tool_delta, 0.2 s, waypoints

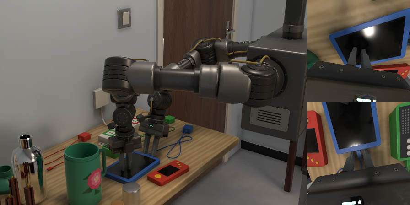R -18 789 1484, -20 94 -28, -82 0 57, 26. L -104 782 1362, 0 100 0, 90 0 43, 14. Base. Camera 811, 0 36 93, 100 0 0

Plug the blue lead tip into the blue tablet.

R503501499501500500500 L499500509500500500501 B500500500
